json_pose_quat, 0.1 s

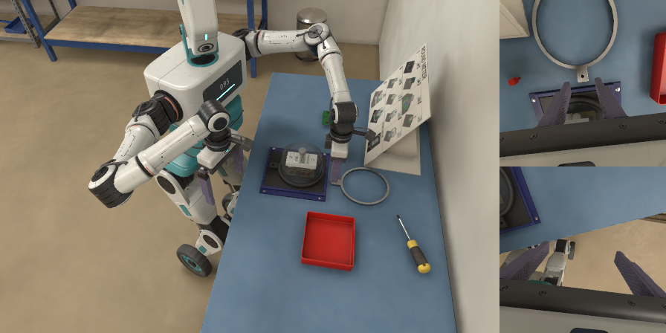R 340 -270 195, 0 0 -100, 0 -100 0, 128. L 545 52 57, 0 0 -100, 40 -92 0, 48. Base. Camera 831 -786 1057, -41 53 -75, 82 57 -5
{"right": {"position": [0.340, -0.270, 0.195], "rotation": [0.002, -1.000, -0.002, -0.001], "gripper": 0.128}, "left": {"position": [0.545, 0.052, 0.057], "rotation": [0.001, 0.979, 0.202, 0.001], "gripper": 0.048}, "base": [0.000, 0.000, 0.000]}

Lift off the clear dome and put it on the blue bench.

{"left": {"position": [0.526, 0.049, 0.095], "rotation": [0.000, 0.979, 0.202, 0.000]}}
